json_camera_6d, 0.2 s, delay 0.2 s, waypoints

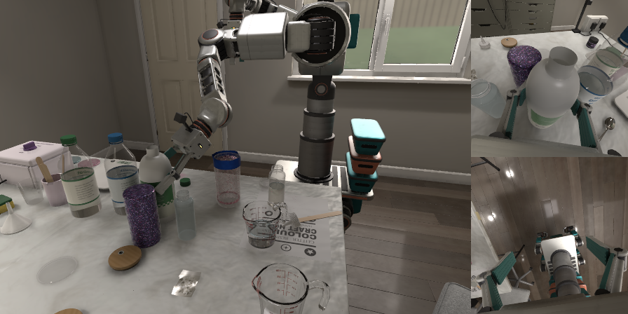R 9 -438 1316, 2 92 39, 30 -38 88, 144. L -220 66 766, -62 74 -25, -63 -29 73, 79. Camera 473, -2 -92 -39
{"right": {"position": [0.009, -0.438, 1.316], "rotation": [-0.954, -0.097, 0.283, 0.298, -0.380, 0.876], "gripper": 0.144}, "left": {"position": [-0.220, 0.066, 0.766], "rotation": [-0.467, -0.606, -0.644, -0.626, -0.287, 0.725], "gripper": 0.079}}

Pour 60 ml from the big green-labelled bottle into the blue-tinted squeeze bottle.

{"right": {"position": [0.009, -0.439, 1.316], "rotation": [-0.954, -0.098, 0.282, 0.298, -0.379, 0.876], "gripper": 0.144}, "left": {"position": [-0.222, 0.043, 0.756], "rotation": [-0.470, -0.605, -0.642, -0.616, -0.296, 0.730], "gripper": 0.069}}
